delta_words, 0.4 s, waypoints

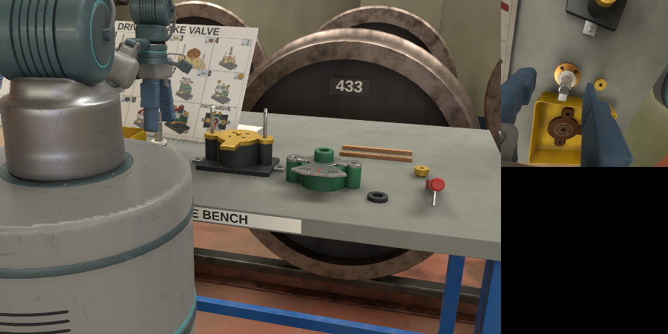R -211 324 1175, -3 99 -11, -27 -12 -96, 74. Camera 1251, 0 33 94, 100 -1 0

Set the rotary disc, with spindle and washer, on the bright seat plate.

R down 66 away 2 tipaway 1 cw 1
